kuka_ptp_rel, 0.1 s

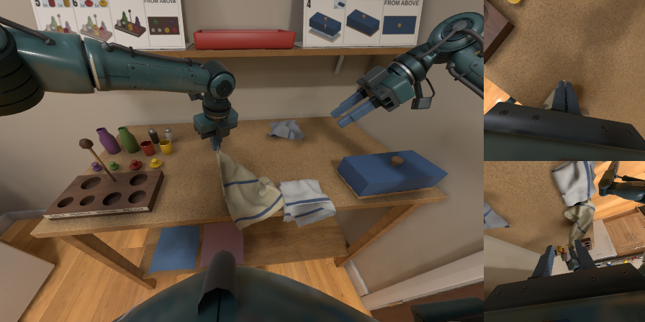R joints 87 68 -61 90 -59 91 -50, 469 -296 288, 12 63 -76, -98 19 -1, 40. L joints 115 8 -115 79 105 -77 96, 533 32 176, 22 12 -97, 51 -86 1, 2. Torso joints 301. Base. Head -6 41. Camera 113 -8 476, 75 -7 -66, -10 -100 0

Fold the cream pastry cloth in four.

R: PTP_REL {A1 0.05, A2 -0.01, A3 0.02, A4 -0.03, A5 0.01, A6 0.06, A7 0.02}
L: PTP_REL {A1 -0.39, A2 -0.56, A3 -1.28, A4 -1.74, A5 0.49, A6 1.04, A7 -1.85}
L: GRIP(0.0)
